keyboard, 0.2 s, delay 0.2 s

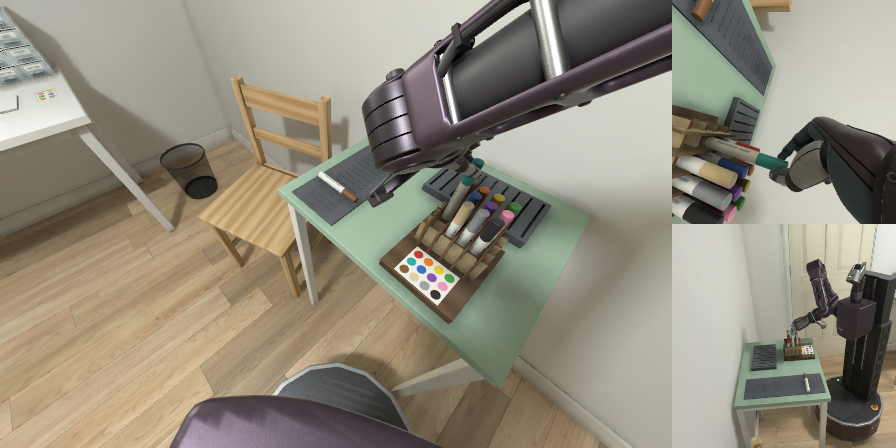R 195 221 276, 80 60 -2, 4 -2 100, 3, tips 13 29 104, 13 52 105, 5 38 52, -9 36 47, -18 35 43. Base. Camera 410, 0 79 61, 100 0 0

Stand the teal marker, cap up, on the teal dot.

> f3 x3
